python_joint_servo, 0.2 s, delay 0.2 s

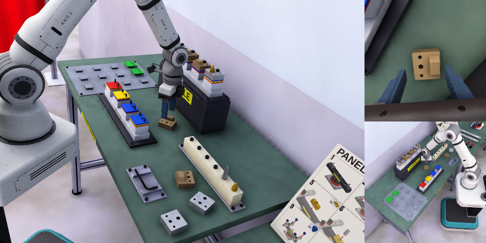R joints 29 34 113 0 33 54, 483 -237 60, -1 0 -100, 99 12 -1, 59. Torso joints 556. Base. Camera -458 -724 691, 77 35 -53, 48 -87 13
arm.servo_j([0.510, 0.590, 1.979, -0.005, 0.577, 0.950])
arm.gripper.move(0.059)
torso.move(0.556)
base.move(0.000, 0.000, 0.000)

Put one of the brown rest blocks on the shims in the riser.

arm.servo_j([0.509, 0.612, 1.969, -0.006, 0.566, 0.969])
base.move(0.000, 0.000, -0.001)
